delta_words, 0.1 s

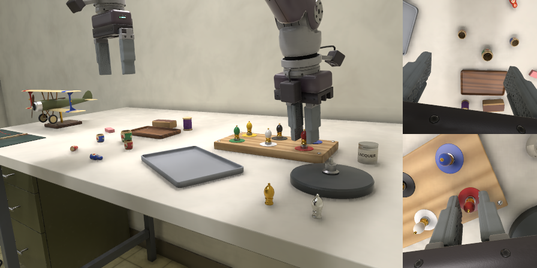R 196 141 597, 12 98 14, 61 4 -79, 24. L -197 -1 738, 0 100 0, -71 0 71, 94. Camera 188, -1 21 98, 100 4 0

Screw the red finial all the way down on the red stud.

R left 1 tipaway 1 cw 9 tipleft 1 close 20 L right 0 tipaway 0
